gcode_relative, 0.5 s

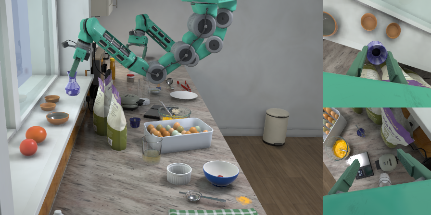R 476 -20 343, -1 50 -87, 100 5 1, 104. L 522 573 358, 32 19 -93, 51 -86 0, 47. Base. Camera -509 2079 810, 33 -89 -32, -93 -37 4

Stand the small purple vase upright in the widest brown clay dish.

T2 G91 G1 X-29.9 Y93.1 Z6.4 A-0.1 B-0.3 C6.1 S37.9
